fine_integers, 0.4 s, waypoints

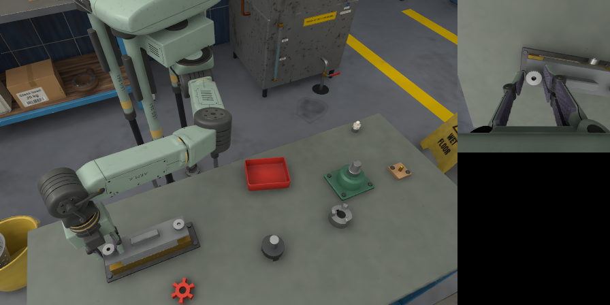R 527 -527 961, 0 0 -100, 21 98 0, 36. Base. Camera 958 -509 1670, -48 43 -77, 68 73 -2
52681,-52657,96124,-3306,-31221,39,3613,0,0,0

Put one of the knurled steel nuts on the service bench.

52659,-52655,96199,-17211,-26248,41,3617,28,-53,1
